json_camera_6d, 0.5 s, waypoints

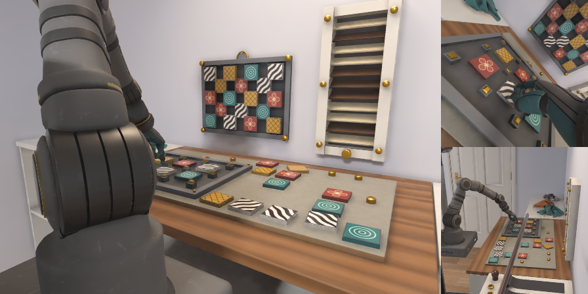R -186 50 791, -5 99 12, 54 -7 84, 0, tips 28 66 79, 24 92 102, 5 34 54. Base. Camera 270, -1 -98 -21
{"arm": {"position": [-0.186, 0.050, 0.791], "rotation": [-0.838, -0.106, 0.535, 0.543, -0.074, 0.836], "gripper": 0.000, "thumb": [0.028, 0.066, 0.079], "index": [0.024, 0.092, 0.102], "middle": [0.005, 0.034, 0.054]}, "base": [0.000, 0.000, 0.000]}

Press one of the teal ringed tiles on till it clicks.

{"arm": {"position": [-0.120, 0.062, 0.750], "rotation": [-0.838, -0.106, 0.535, 0.543, -0.073, 0.837], "gripper": 0.000, "thumb": [0.028, 0.066, 0.080], "index": [0.024, 0.092, 0.102], "middle": [0.005, 0.034, 0.054]}, "base": [0.000, 0.000, 0.000]}
